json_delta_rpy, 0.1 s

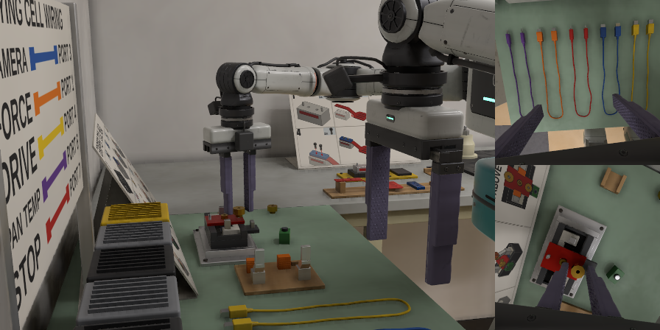R 533 -282 85, 0 0 -100, -94 -34 0, 34. L 373 240 181, 0 0 -100, 17 -99 0, 128. Base. Camera 596 852 420, -7 -97 -21, -100 8 -2

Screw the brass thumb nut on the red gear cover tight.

{"right": {"position": {"x": 0.2, "y": 0.2, "z": -0.4}, "rotation": {"roll": 0.1, "pitch": -0.1, "yaw": 12.7}}}
